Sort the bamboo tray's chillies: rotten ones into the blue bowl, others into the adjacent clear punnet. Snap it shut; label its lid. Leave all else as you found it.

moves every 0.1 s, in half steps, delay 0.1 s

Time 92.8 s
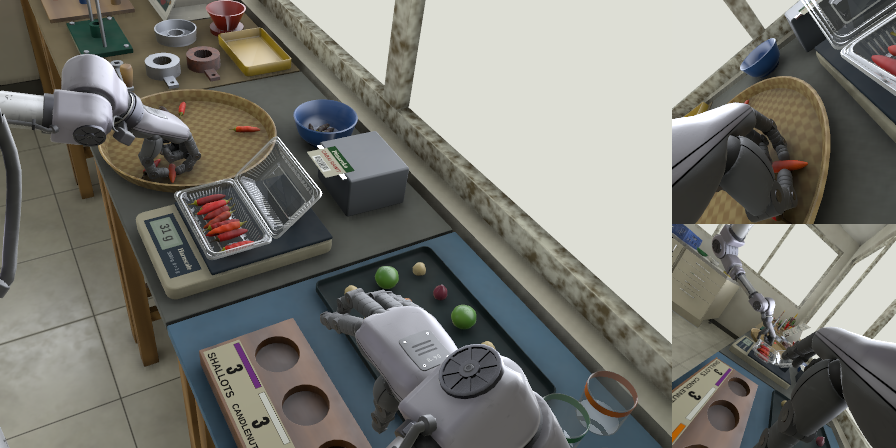C540 R513634354476586544459450576096t515488623i526605624m505606625r484606622l460602603e471611270 L438669479500600501421500439003t515467609i522443610m505456574r489460566l473462559e349598426

L500468500i500502498
L500470500t500495499i500504499m500500497r500500497
L500482500t500496499m500500497r500500497l500500498
L500494500m500500497l500500498
Lt501496499i500504498m500500497r500500497l500500498
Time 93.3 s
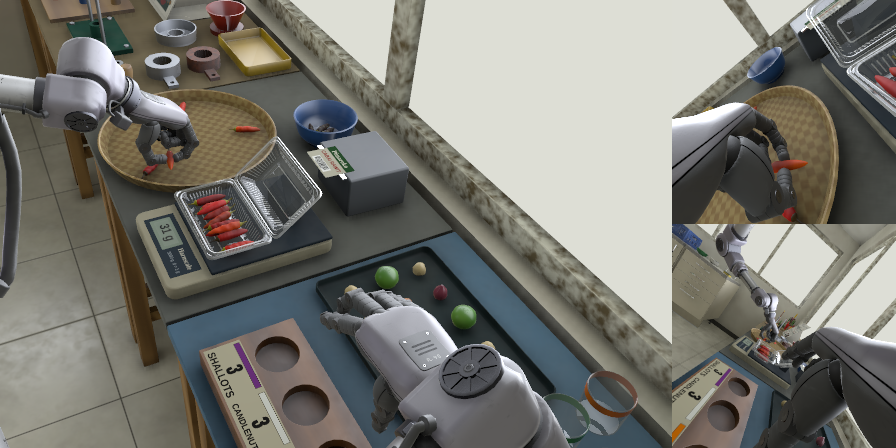C540 R513634354476586544459450576096t515488623i526605624m505606625r484606622l460602603e471611270 L437663479500600501421500439000t515466608i522445610m505456569r489460561l473462556e347594429

Li500505498m500500497r500499498l500499498
L501498498500504500500m500500497r500499498l500499498
L506482492500516500500
L511464484500530500500m500499499r500499499l500499499
L522454469500546500500
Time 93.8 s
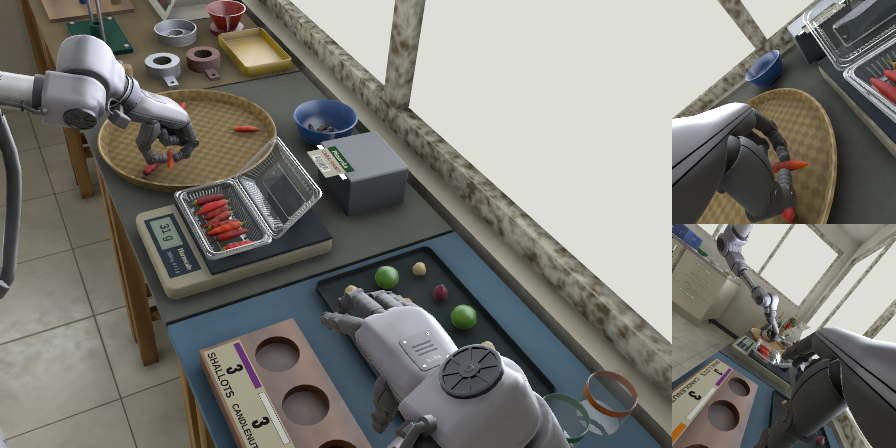C540 R513634354476586544459450576096t515488623i526605624m505606625r484606622l460602603e471611270 L438660477500600501416500445000t515466608i522445610m505456565r488459558l473461553e345590434

L533458452499560502500
L545472436497566500500
L552488426497568500500
L553496420498568499500
L555498419498568499500
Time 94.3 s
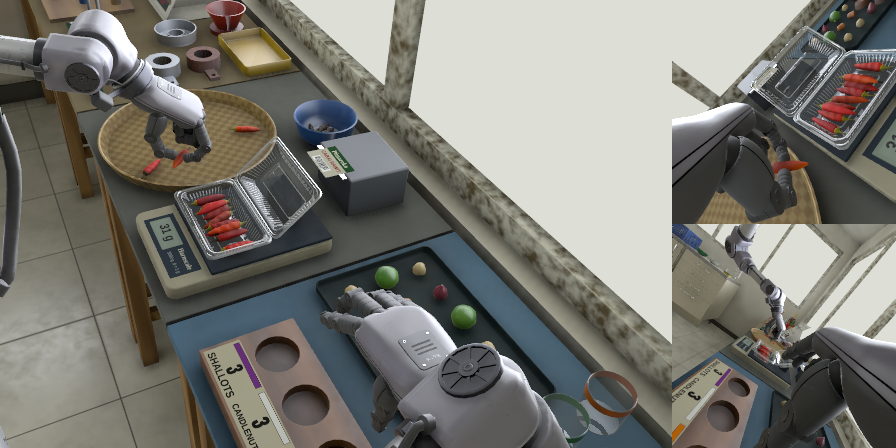C540 R513634354476586544459450576096t515488623i526605624m505606625r484606622l460602603e471611270 L449653462499600501400499498001t515466608i522445610m505455565r488458558l472461552e350594436

L555498421497568500500
L557498423497568500500
L557498423498568499500
L552502426498562499500i500503498
L536514449499542502500t500499499i500501499
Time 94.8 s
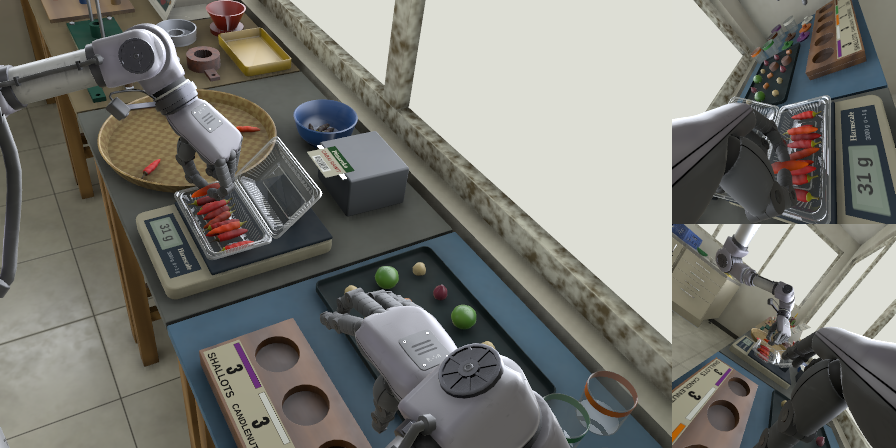C540 R513634354476587544459450576096t515488623i526605624m505606625r484606622l460602603e471611270 L462652444500600500414500552001t515466608i522445610m505455565r488458558l472461552e370610424

L517526475499520502500t500501500i500499500
L503522492
Lt500501500i500499500
Lt500501500i500499500
Lt500503500i500497500
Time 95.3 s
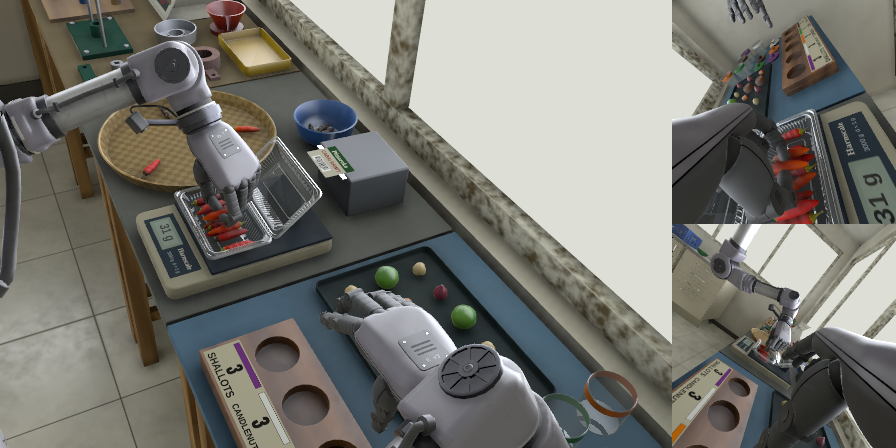C540 R513634354476586544459450576096t515488623i526605624m505606625r484606622l460602603e471611270 L466657437500600500427500568003t515467609i522443610m505455565r488458558l472461552e382616415

Lt500505500i500493500m500501503r500501502l500501502
Lt500504500m500501505r500501505l500501504
Lt500501500m500501507r500501506l500501505
Lt500499500m500500506r500501505l500501504
Li500500499r500501503l500501503
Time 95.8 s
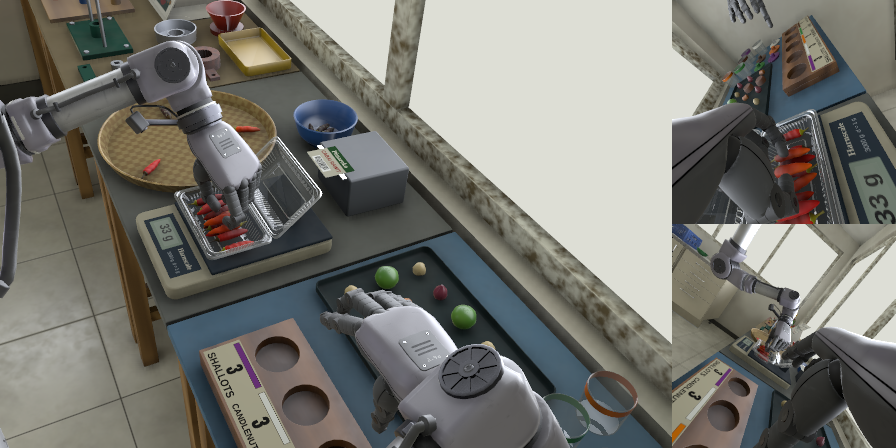C540 R513634354476586544459450576096t515488623i526605624m505606625r484606622l460602603e471611270 L466656437500600500427500568010t515472608i522437610m505456570r489459562l473462556e382616415

L495490507t500501500i500499499m500500502r500500502
L486472517500496500500t500501500
L465472539500490500500i500499500r500500501
L441488566500480500500
L422502587500472500500
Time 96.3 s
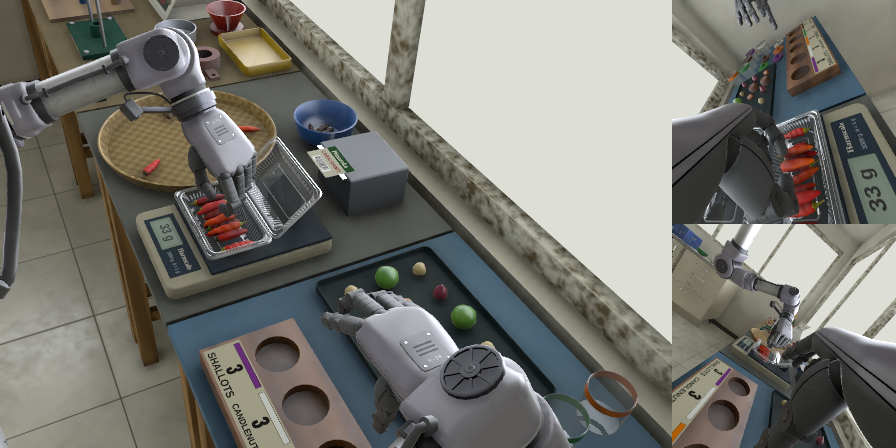C540 R513634354476586544459450576096t515488623i526605624m505606625r484606622l460602603e471611270 L461652442500600500423500564011t515472608i522436609m505457574r489460566l473463559e369608429

L416506592500470500500
L417506591500470500500
L417508591498470499500
L420518590498470499500
L426532588501470498500
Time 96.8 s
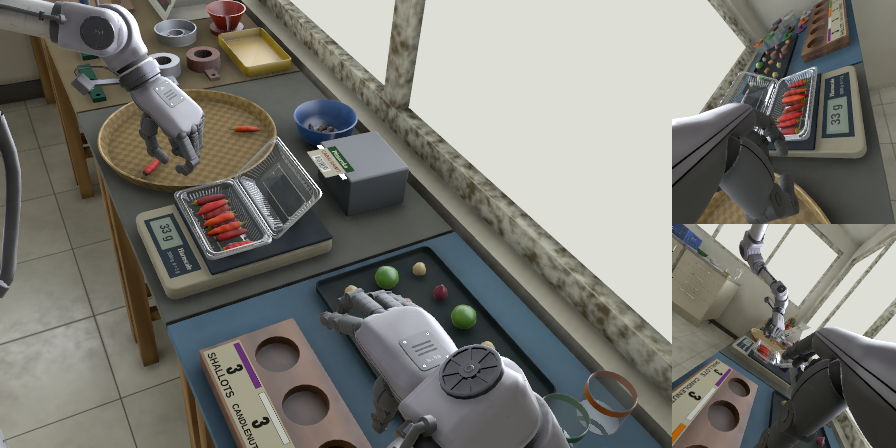C540 R513634354476586544459450576096t515488623i526605624m505606625r484606622l460602603e471611270 L441654464499600499410500543011t515472608i522435609m505457574r489460566l473463559e348573457

L440540572503474500500
L456540552503480500500
L474528530500488500500
L488514514
hold
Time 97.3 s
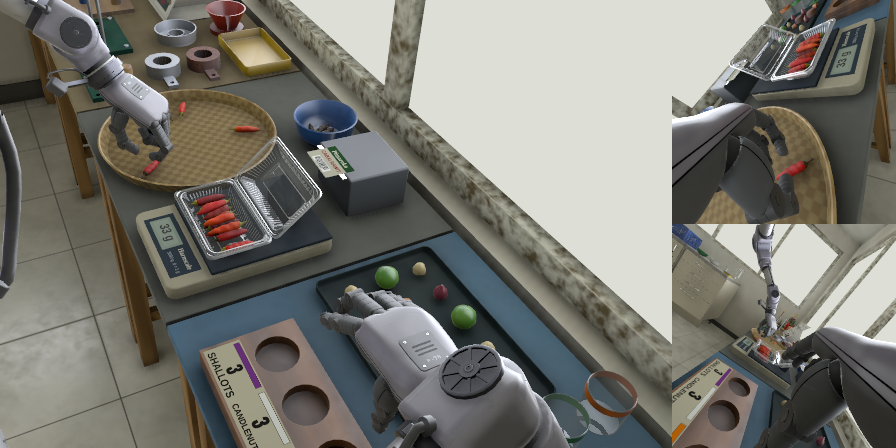C540 R513634354476586544459450576096t515488623i526605624m505606625r484606622l460602603e471611270 L426663481500600499403500522011t515472608i522435609m505457574r489460566l473463559e348560464

hold
hold
L510514497503500500500
L518528495t500498500i500501500
L516534494t500494500i499505500
